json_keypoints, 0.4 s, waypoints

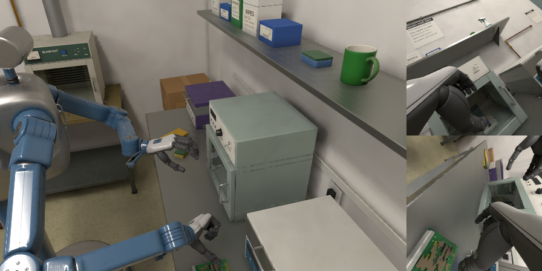R 545 -698 67, 56 -32 -77, 49 87 0, 83, tips 21 -4 177, 22 137 178, 9 62 105, -14 57 94, -31 56 84. L 612 -377 245, 60 -47 -65, -51 40 -76, 82, tips 22 -14 177, 30 -118 178, 6 -118 178, -17 -119 173, -39 -122 155. Camera 132 -1372 1051, 42 74 -52, 86 -51 -4
{"right": {"points": [478.2, -660.5, 159.0, 520.3, -743.1, 67.3, 570.4, -653.7, 67.0], "thumb": [21.2, -4.2, 176.5], "index": [21.7, 137.1, 177.9], "middle": [9.3, 62.1, 105.0], "ring": [-14.0, 57.2, 93.8], "little": [-30.7, 55.6, 84.2]}, "left": {"points": [540.4, -320.5, 323.2, 586.1, -356.6, 206.5, 638.5, -397.0, 284.1], "thumb": [21.5, -14.5, 176.6], "index": [29.7, -117.5, 178.3], "middle": [5.8, -118.1, 177.9], "ring": [-17.4, -119.4, 173.0], "little": [-39.0, -121.9, 155.1]}}

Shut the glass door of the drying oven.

{"done": true}
